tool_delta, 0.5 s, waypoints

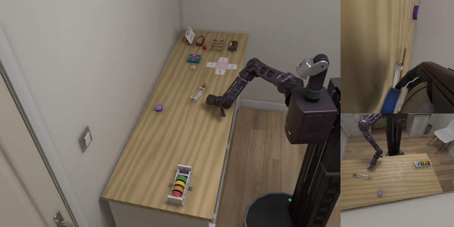R 177 1408 1669, 21 60 77, -97 0 26, 30, tips 13 10 105, 13 68 105, 6 37 56, -8 34 50, -18 33 46. Base. Camera 2271, -4 67 74, 100 7 0

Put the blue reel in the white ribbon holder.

R538510383500532500486t501516498i502484498m500500498r500501498l500500498 B500500500
